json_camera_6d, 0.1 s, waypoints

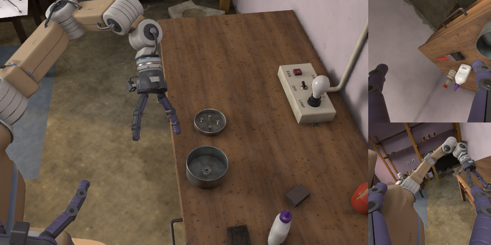R -224 89 552, -11 -71 70, 92 19 34, 126, tips 0 -74 146, 0 74 147. L -64 23 895, 13 99 -1, 61 -7 79, 126, tips 0 75 146, 0 -74 147. Camera 910, 0 -65 -76
{"right": {"position": [-0.224, 0.089, 0.552], "rotation": [0.372, -0.679, -0.633, 0.922, 0.190, 0.338], "gripper": 0.126, "thumb": [0.000, -0.074, 0.146], "index": [0.000, 0.074, 0.147]}, "left": {"position": [-0.064, 0.023, 0.895], "rotation": [-0.778, 0.107, 0.619, 0.615, -0.071, 0.786], "gripper": 0.126, "thumb": [0.000, 0.075, 0.146], "index": [0.000, -0.074, 0.147]}}

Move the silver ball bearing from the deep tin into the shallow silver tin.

{"right": {"position": [-0.225, 0.088, 0.551], "rotation": [0.369, -0.679, -0.634, 0.923, 0.187, 0.337], "gripper": 0.126, "thumb": [0.000, -0.074, 0.146], "index": [0.000, 0.074, 0.147]}, "left": {"position": [-0.036, 0.040, 0.887], "rotation": [-0.465, -0.084, 0.882, 0.876, -0.192, 0.443], "gripper": 0.126, "thumb": [0.000, 0.075, 0.146], "index": [0.000, -0.074, 0.147]}}
